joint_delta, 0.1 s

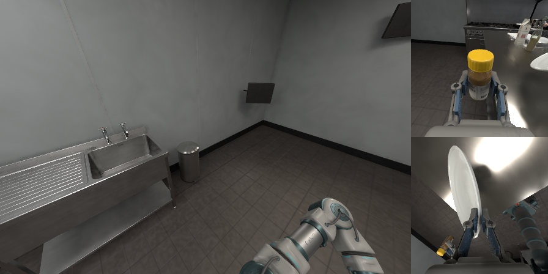R joints 135 37 -120 96 -60 72 105, 529 -162 258, 19 14 -97, -80 -54 -24, 7. L joints 108 65 -122 132 -6 -51 -77, 555 222 170, 95 -23 -21, -23 -97 0, 41. Torso joints 361. Base. Head 120 30. Camera -31 81 791, -44 75 -50, 87 50 -1

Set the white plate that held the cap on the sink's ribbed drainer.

R506509501512495493505493 L501501500504500497499488 B463501560 E500500
